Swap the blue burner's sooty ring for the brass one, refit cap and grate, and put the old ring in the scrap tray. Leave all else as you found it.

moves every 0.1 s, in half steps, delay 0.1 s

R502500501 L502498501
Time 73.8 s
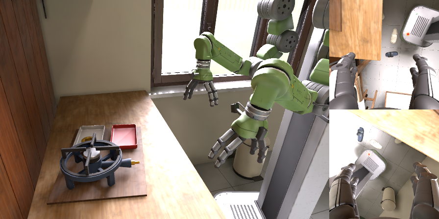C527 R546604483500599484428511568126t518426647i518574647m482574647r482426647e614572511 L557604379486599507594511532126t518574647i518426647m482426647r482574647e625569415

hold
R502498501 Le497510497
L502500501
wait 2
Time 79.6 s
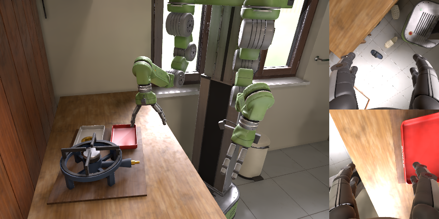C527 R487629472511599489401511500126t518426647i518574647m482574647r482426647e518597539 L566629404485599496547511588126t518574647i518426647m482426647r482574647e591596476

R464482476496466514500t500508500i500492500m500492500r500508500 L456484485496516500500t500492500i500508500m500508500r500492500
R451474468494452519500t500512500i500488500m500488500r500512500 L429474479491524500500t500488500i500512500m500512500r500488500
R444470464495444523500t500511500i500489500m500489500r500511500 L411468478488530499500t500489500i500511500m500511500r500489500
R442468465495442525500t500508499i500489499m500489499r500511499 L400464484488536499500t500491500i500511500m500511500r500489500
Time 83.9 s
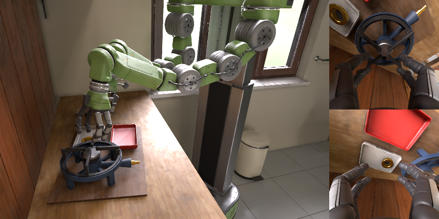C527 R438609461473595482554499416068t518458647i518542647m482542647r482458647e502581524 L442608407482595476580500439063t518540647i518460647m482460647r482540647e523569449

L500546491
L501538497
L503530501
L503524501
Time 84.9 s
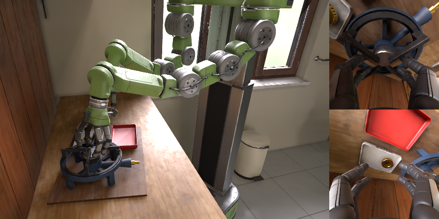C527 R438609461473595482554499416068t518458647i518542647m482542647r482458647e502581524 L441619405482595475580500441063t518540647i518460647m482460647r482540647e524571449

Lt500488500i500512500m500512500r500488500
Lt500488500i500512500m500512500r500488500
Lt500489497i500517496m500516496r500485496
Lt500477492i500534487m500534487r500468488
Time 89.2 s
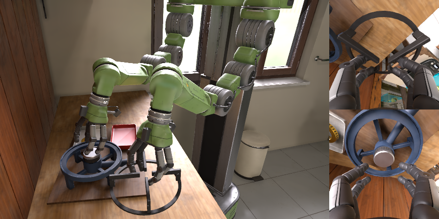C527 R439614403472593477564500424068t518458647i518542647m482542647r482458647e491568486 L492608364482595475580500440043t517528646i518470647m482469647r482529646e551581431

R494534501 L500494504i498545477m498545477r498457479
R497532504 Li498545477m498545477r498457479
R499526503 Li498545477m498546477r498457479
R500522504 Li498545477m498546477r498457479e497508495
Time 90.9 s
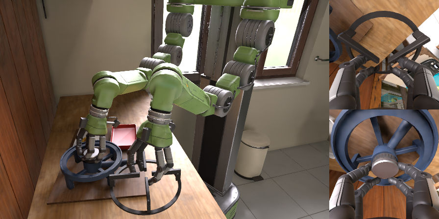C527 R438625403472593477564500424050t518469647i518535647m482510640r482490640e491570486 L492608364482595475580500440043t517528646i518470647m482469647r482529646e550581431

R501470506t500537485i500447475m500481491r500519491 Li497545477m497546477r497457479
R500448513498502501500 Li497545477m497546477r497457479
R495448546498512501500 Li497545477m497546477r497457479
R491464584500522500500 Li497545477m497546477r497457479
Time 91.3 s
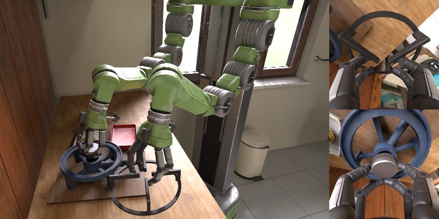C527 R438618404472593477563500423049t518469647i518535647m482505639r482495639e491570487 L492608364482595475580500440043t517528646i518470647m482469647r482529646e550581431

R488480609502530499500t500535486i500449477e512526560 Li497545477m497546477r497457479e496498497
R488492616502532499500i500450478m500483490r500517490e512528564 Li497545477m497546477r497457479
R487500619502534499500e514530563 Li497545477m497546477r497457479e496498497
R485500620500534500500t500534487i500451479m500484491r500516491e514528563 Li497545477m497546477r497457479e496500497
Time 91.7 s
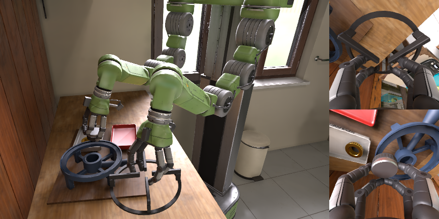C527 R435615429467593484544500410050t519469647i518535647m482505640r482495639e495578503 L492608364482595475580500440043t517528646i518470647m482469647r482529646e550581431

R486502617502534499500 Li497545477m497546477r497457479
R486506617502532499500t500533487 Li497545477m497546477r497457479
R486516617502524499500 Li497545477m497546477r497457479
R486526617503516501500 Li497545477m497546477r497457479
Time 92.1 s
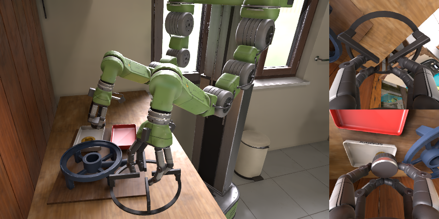C527 R432617453465593491524499403050t519469647i518535647m482505640r482495640e499584517 L492608364482595475580500440043t517528646i518470647m482469647r482529646e550582431

R487534614503512501500 Li497545477m497546477r497457479
R488540611502510499500 Li497545477m497546477r497457479
R487540607500508500500 Li497545477m497546477r497457479
R487542607500508500500 Li497545477m497546477r497457479
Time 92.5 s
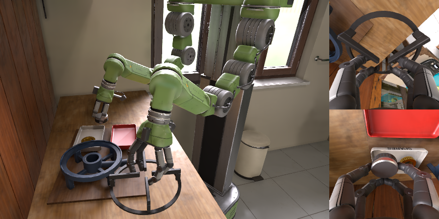C527 R429624473465593493518500402050t519469647i518535647m482505640r482495640e503589527 L492608364482595475580500440043t517528646i518470647m482469647r482529646e550582431

R489536597502508499500 Li497545477m497546477r497457479
R491534589502506499500 Li497545477m497546477r497457479
R492528577501506502500 Li497545477m497546477r497457479
R494528565 Lt502473490i497545477m497546477r497457479
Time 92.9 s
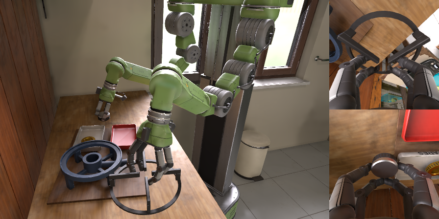C527 R426632493465593495513499401050t519469647i518535647m482505640r482495640e510593537 L492608364482595475580500440043t517528646i518470647m482469647r482529646e550582431

R497530545502504499500 Li497545477m497546477r497457479
R499532523 Li497545477m497546477r497457479
R501530511 Li497545477m497546477r497457479
R502520504 Li497545477m497546477r496457479
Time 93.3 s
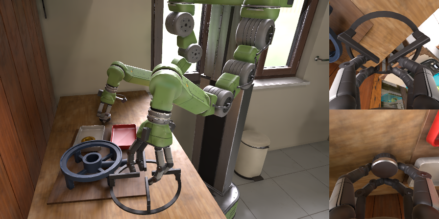C527 R425639500465593496511500401050t519469647i518535647m482505640r482495640e513596541 L492608364482595475580500440043t518529646i518470647m482469647r482529646e550582431

R503508501 Li497545477m497546477r496457479
R503500501 Li497545477m497546477r496457479
Li496545477m496546477r496457479
Li496545477m496546477r496457479
R501500502t500526492i500461487m500488494r500512494 Li496545477m496546477r496457479
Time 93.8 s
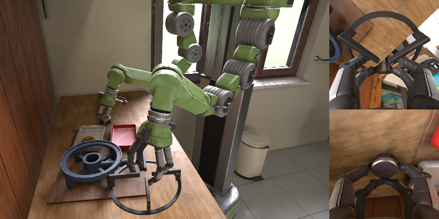C527 R425641500464593496511500401050t519469647i518535647m482505640r482495640e514597541 L492608364482595475580500440043t518529646i518470647m482469647r482529646e550582431

Rt500509498i500486498m500496498r500504498 Li496545477m496546477r496457479
R501500502500498500500t500499500i500500501m500501500r500499500 Li496545477m496546477r496457479
R501500502500496500500t500499500i500501500 Li496545477m496546477r496457479
Rt500499500i500501500m500501500r500499500 Li496545477m496546477r496457479
R501500502498496501500t500498500i500502500m500502500r500498500 Li496545477m496546477r496457479
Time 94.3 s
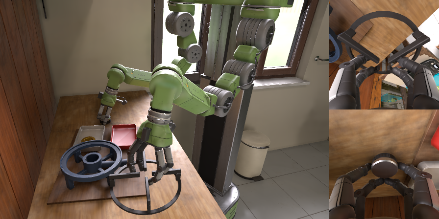C527 R425641500465593496513500401054t519467647i518537647m482507640r482493640e514597541 L492608364482595475580500440043t518529646i518470647m482469647r482529646e550582431

R501496502t500495500i500505500m500508502r500492502 Li496545477m496546477r496457479
R503478501500498500500t500488500i500511499m500524505r500476505 Li496545477m496546477r496457479
R502456499t500490500m500529506r500471506 Li496545477m496546477r496457479
R501440486500494500500t500495500i500506500m500525504r500475504 Li496545477m496546477r496457479
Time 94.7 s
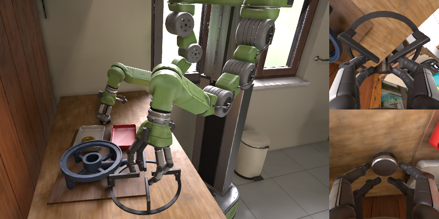C527 R425639500464593495514500401069t519459647i518544647m482520644r482480644e514596541 L492608364482595475580500440043t518529646i518470647m482469647r482529646e550582431

R501442468500488500500t500501500i500501500m500515502r500485502 Li496545477m496546477r496457479
R499460439500480500500i500497500m500508500r500492500 Li496545477m496546477r496457479
R495484416502472499500i500495500m500504500r500496500 Li496545477m496546477r496457479
R494498401501468497500i500495500 Li496545477m496546477r496457479
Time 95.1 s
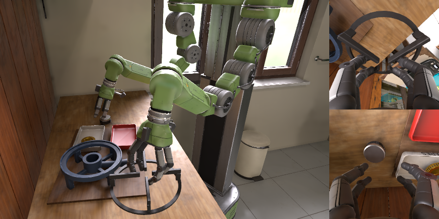C527 R425629491465593491525500403073t519457647i518546647m482540647r482460647e510593538 L492608364482595475580500440043t518529646i518470647m482469647r482529646e550582431

R495500398499468498500 Li496545476m496545477r496457479
R495500403499468498500 Li496545476m496546477r496457479
R497498411499470498500 Li496545476m496546477r496457479
R496498418500472500500 Li496545477m496545477r496457479
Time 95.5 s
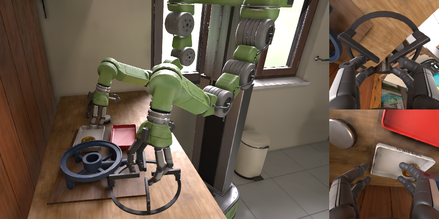C527 R423629467470594484548501413069t519457647i518542647m482541646r482459646e499590526 L492608364482595475580500440043t518529646i518470647m482469647r482529646e550582431

R498500426498476501500 Li496544477m496545477r496457479
R497500436497478499500 Li496545477m496545477r496457479
R498500446499482498500 Li496545477m496545477r496457479
R498498455500484500500 Li496545477m496545477r496457479
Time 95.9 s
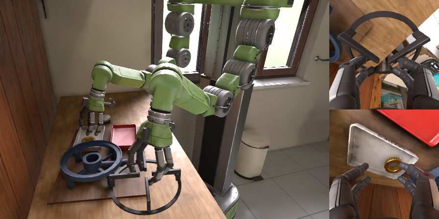C527 R423630453474594480562501421069t519457647i518542647m482541646r482459646e494587518 L492608364482595475580500440043t518529646i518470647m482469647r482529646e550582431

R501498463498488501500 Li496545477m496545477r496457479
R499498473498490501500 Li496545477m496545477r496457479
R499498482 Li496545477m496545477r496457479
R501498493499496498500 Li496545477m496545477r496457479
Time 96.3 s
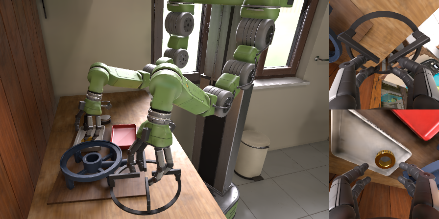C527 R422630446475594478567501426069t519457647i518542647m482541646r482459646e491585514 L492608364482595475580500440043t518529646i518470647m482469647r482529646e550582431

Li496545477m496545477r496457479
Li496545477m496545477r496457479
Li496545477m496545477r496457479
Li496545477m496545477r495457479
Li496545477m496545477r495457479
Li496545476m496545477r495457479
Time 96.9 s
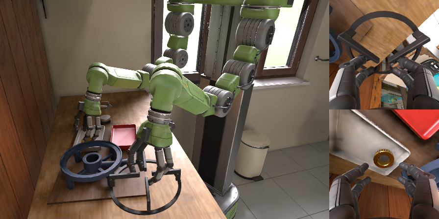C527 R422630446476594478568500427069t519457647i518542647m482541646r482459646e491585514 L492608364482595475580500440043t518529646i518470647m482469646r482529646e550582431

Li495545476m495545476r495457478
R501500502 Li495545476m495545477r495457479
R497512499 Li495545477m495545477r495457479
R494524497 Li495544477m495545477r495457479
R494528497 Li495544476m495546476r495457478
R496524497 Li495545476m495546476r495457478
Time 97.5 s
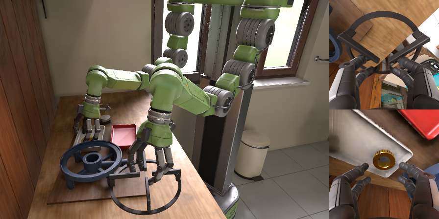C527 R421634445476594478568500427069t519457647i518542647m482541646r482459646e490586513 L492608364482595475580500440043t518529646i518470647m482469646r482529646e550582431

R501522502 Li495544477m495545477r495457479
R502518504 Li495544477m495545477r495457479
R502510504 Li495544477m495545477r495457479
Li495544476m495546476r495457478
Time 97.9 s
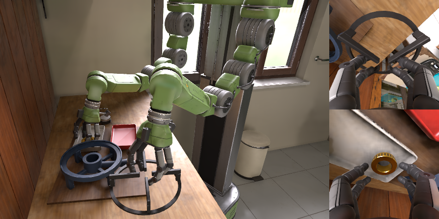C527 R421638444476594478568500427069t519457647i518542647m482541646r482459646e490587514 L492608364482595475580500440043t518529646i518470647m482469646r482529646e550582431

Li495544476m495546476r495457478
Li495544477m495545477r495457479
Li495544477m495545477r495457479
Li495544476m495545477r495457478
R503498501 Li495544476m495545476r495457478
Li495544477m495545477r495457479
Li495544476m495545477r495457478
Li495544477m495545477r495457479
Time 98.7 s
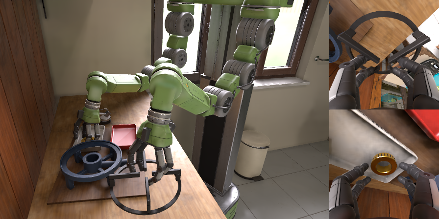C527 R421638444476594478568500427069t519457647i518542647m482541646r482459646e490587514 L492608364482595475580500440043t518529646i518470646m482469646r482529646e550582431

Li495544477m495545477r495457479
Li495544477m495545477r495457479
Rt500505500i500494500m500494500r500506500 Li495544476m495546476r495457478
Rt500511500i500489500m500489500r500511500 Li495544476m495546476r495457478
Rt500512500i500488500m500488500r500512500 Li495544476m495545477r495457478
Rt500512500i500488500m500488500r500512500 Li495544476m495545477r495457478
Rt500506499i500491499m500493499r500507499 Li495544476m495545477r495457478
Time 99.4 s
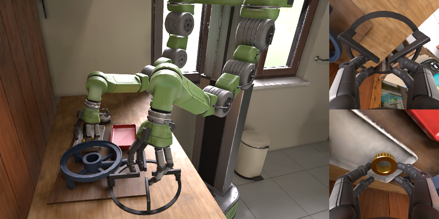C527 R421638444476594478568500427053t519466647i518535647m482532647r482469647e490587514 L492608364482595475580500440043t518529646i518470646m482469646r482529646e550582431

Rt500518495i500472492m500478493r500522493 Li495544476m495545477r495457478
Rt500529488i500456481m500465483r500535483 Li495544476m495545477r495457478
Rt500533486i500452477m500464481r500536481 Li495544476m495545477r495457478
R501484502t500538485i500448475m500474486r500526486 Li495544476m495545477r495457478
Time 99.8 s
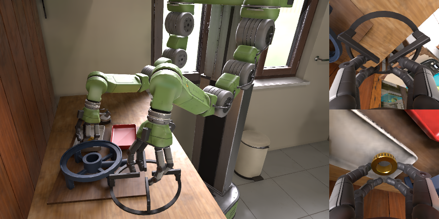C527 R421638444476594478568500427050t519468646i518534646m482505637r482495637e490587514 L492608364482595475580500440043t518529646i518470646m482469646r482529646e550582431

R501458502m500482492r500518492 Li495544476m495545477r495457478
R502432499t499537486i500449476 Li495544476m495545477r494457478
R506414494m500482490r500518490 Li495544476m495545477r494457478
R514414476 Li495544476m495545477r494457478
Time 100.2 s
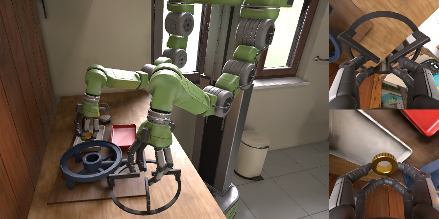C527 R421627444476594477568500427049t518468646i518534646m482505639r482495639e489584512 L492608364482595475580500440043t518529646i518470646m482469646r482529646e550582431

R524428448500502500500 Li495544476m495545477r494457478
R534452425 Li495544476m494545477r494457478
R541476407500504500500 Li494544476m494545477r494457478
R542492405 Li494544476m494545477r494457478
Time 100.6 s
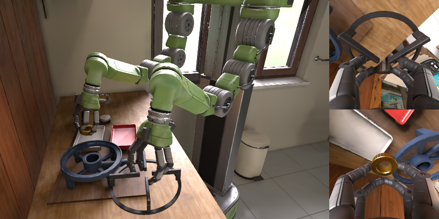C527 R426617432476594478567500426049t518468646i518534646m482505639r482495639e489578506 L492608364482595475580500440043t518529646i518470646m482469646r482529646e550582431

R539496413500502500500 Li494544476m494545477r494457478
R534496425498502501500 Li494544476m494545477r494457478
R531496435498502501500 Li494544476m494545477r494457478
R526496447 Li494544476m494545477r494457478
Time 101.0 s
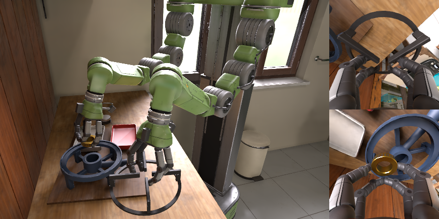C527 R434617413475594479565501424049t518468646i518534646m482505639r482495639e489572493 L492608364482595475580500440043t518529646i518470646m482469646r482529646e550582431

R522496456 Li494544476m494545477r494457478
R516496466 Li494544476m494545477r494457478
R513496477 Li494544476m494545477r494457478
R509496488498502501500 Li494544476m494545477r494457478
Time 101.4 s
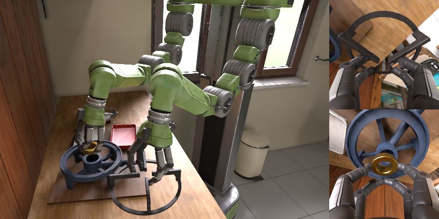C527 R437617404474594479565501424049t518468646i518534646m482505639r482495639e490568486 L492608364482595475580500440043t518529646i518470646m482469646r482529646e550582431

R505496497 Li494544476m494545477r494457478
Li494544476m494545477r494457478
Li494544476m494545477r494457478
Li494544476m494545477r494457478
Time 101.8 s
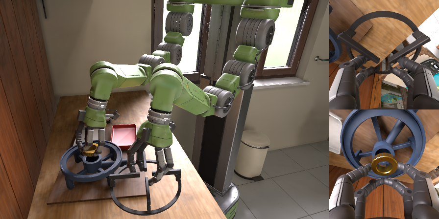C527 R438617402474594479564501423049t518468646i518534646m482505639r482495639e490567485 L492608364482595475580500440043t518529646i518470646m482469646r482529646e550582431

Li494544476m494545477r494457478
Rt501536486i499449476m500481489r500519489 Li494544476m494545477r494457478
Ri499449476 Li494544476m494545477r494457478
Ri499449476 Li494544476m494545477r494457478
Ri499449476 Li494544476m494545477r494457478
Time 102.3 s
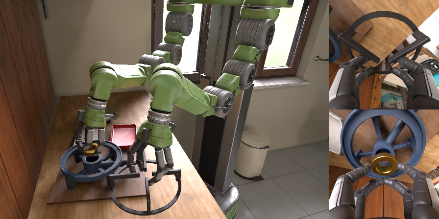C527 R438617402474594479564500424049t519468646i518534646m482505639r482495639e490567485 L492608364482595475580500440043t518529646i518470646m482469646r482529646e550582431

Ri499449476 Li494544476m494545477r494457478
R501496506i499449476 Li494544476m494545477r494457478
Ri499449476 Li494544476m494545477r494457478
Ri499449476 Li494544476m494545477r494457478
Ri499449476 Li494544476m494545477r494457478
Ri499449476 Li494544476m494545477r494457478
R502498504i499449476 Li494544476m494545477r494457478
R500510504i499449476 Li494544476m494545477r494457478
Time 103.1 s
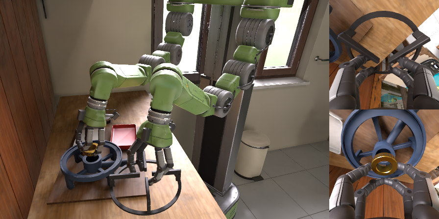C527 R438617403474594479564500424049t519468646i518534646m482505639r482495639e490567485 L492608364482595475580500440043t518529646i518470646m482469646r482529646e550582431

R501524506i499449476 Li494544476m494545477r494457478
R501526506 Li494544476m494545477r494457478
R500522504 Li494544476m494545477r493457478
R500516504 Li494544476m494545477r493457478
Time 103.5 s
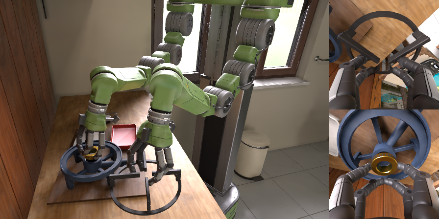C527 R438622403474594479564500424049t519468646i518534646m482505639r482495639e490569485 L492608364482595475580500440043t518529646i518470646m482469646r482529646e550582431

R501512506 Li494544476m494545477r493457478
Li494544476m494545477r493457478
Li494544476m494545477r493457478
R502498504 Li494544476m493545477r493457478
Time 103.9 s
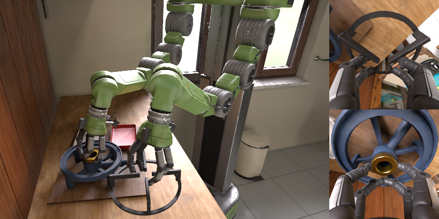C527 R438625403474594479564500424049t519468646i518534646m482505639r482495639e490570485 L492608364482595475580500440043t518529646i518470646m482469646r482529646e550582431

Li494544476m493545477r493457478
Rt500528491i499459485m500486492r500515492 Li493544476m493545477r493457478
Rt500510498i500485497m500495498r500505498 Li493544476m493545477r493457478
R502498504500502500500t500499500i500500501m500501500r500499500 Li493544476m493545477r493457478
R502498504500504500500t500499500i500501500 Li493544476m493545477r493457478
Rt500499500i500501500m500501500r500499500 Li493544476m493545477r493457478
R500500504500504500500t500499500i500502500m500502500r500498500 Li493544476m493545477r493457478
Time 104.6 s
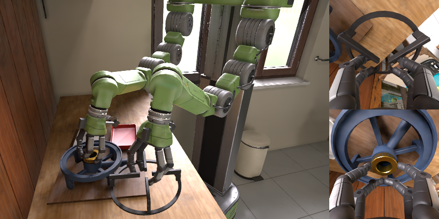C527 R438625403474594479563500422054t519465647i518536647m482507640r482493640e490570485 L492608364482595475580500440043t518529646i518470646m482469646r482529646e550582431

R500494504t500495500i500505500m500508502r500492502 Li493544476m493545477r493457478
R501474506t499488500i500511500m500524505r500476505 Li493544476m493545477r493457478
R499452512500502500500t499490500m500529506r500471506 Li493544476m493545477r493457478
R496452543500510500500t499495500i500505499m500525504r500475504 Li493544476m493545477r493457478
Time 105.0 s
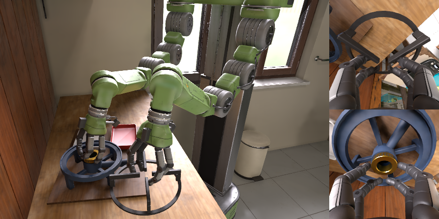C527 R438623403474594479562500422064t519460647i518541647m482515642r482485642e490569485 L492608364482595475580500440043t518529646i518470646m482469646r482529646e550582431

R494466576501520497500t500502500i500499500m500515502r500485502 Li493544476m493545477r493457478
R491482601501526497500t500504500i500496500 Li493544476m493545477r493457478
R487492610501528497500t500503500i500496500 Li493544476m493545477r493457478
R487500614503530496500m500502500r500498500 Li493544476m493545477r493457478
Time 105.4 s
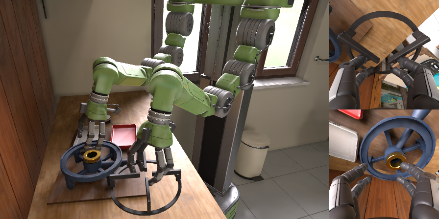C527 R436615419472594483550499413070t518458647i518544647m482540647r482460647e492576496 L492608364482595475580500440043t518529646i518470646m482469646r482529646e550582431

R489500613504530498500 Li493544476m493545477r493457478
R488500611504530498500 Li493544476m493545477r493457478
R488504611504530498500 Li493544476m493545477r493457478
R489508613501524497500 Li493544476m493545477r493457478
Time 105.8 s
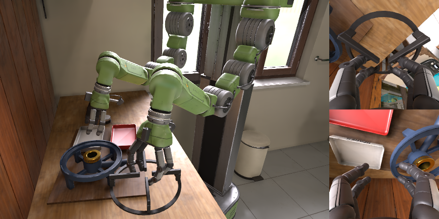C527 R433615441471595490531499405067t518458647i518542647m482541647r482459647e495582509 L492608364482595475580500440043t518529646i518470646m482469646r482529646e550582431

R489516613502518499500 Li493544476m493545477r493457478
R488522611502514499500 Li493544476m493545477r493457478
R488528609504512498500 Li493544476m493545477r493457478
R489532606502508499500 Li493544476m493545477r493457478
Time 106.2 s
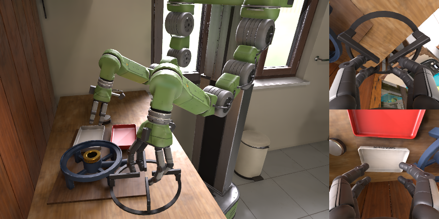C527 R431618461470595493520499402067t518458647i518542647m482541647r482459647e498587520 L492608364482595475580500440043t518529646i518470646m482469646r482529646e550582431

R490532603502508499500 Li493544476m493545477r493457478
R492528595502508499500 Li493544476m493545477r493457478
R491522584 Li493544476m493545477r493457478
R493520575503504501500 Li493544476m493545477r493457478
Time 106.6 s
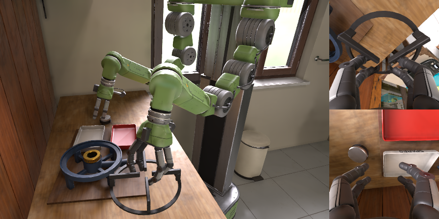C527 R429625484471596495514499401067t518458647i518542647m482541647r482459647e505592533 L492608364482595475580500440043t518529646i518470646m482469646r482529646e550582431

R494518565502506499500 Li493544476m493545477r493457478
R496516552 Li493544476m493545477r493457478
R498512542500504500500 Li493544476m493545477r493457478
R498508533 Li493544476m493545477r493457478
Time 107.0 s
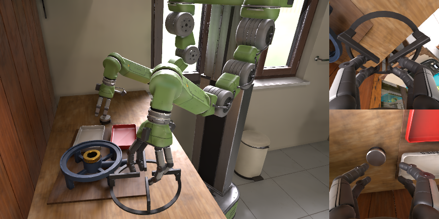C527 R427629496471596496511500401067t518458647i518542647m482541647r482459647e508594537 L492608364482595475580500440043t518529646i518470646m482469646r482529646e550582431

R499504523 Li493544476m493545477r493457478
R499502512 Li493544476m493545477r493457478
Li493544476m493545477r493457478
Li493544476m493545477r493457478
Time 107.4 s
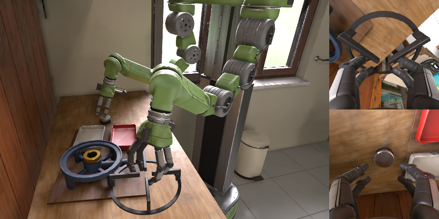C527 R427630501471596497510500401067t518458647i518542647m482541647r482459647e509595539 L492608364482595475580500440043t518529646i518470646m482469646r482529646e550582431

Li493544476m493545477r493457478
Li493544476m493545477r493457478
Li493544476m493545477r493457478
Li493544476m493545477r493457478
R502498504 Li493544476m493545477r493457478
R502500504 Li493545476m493545477r493457478
R498512501 Li493545476m493545477r493457478
R494524501 Li493544476m493545477r493457478
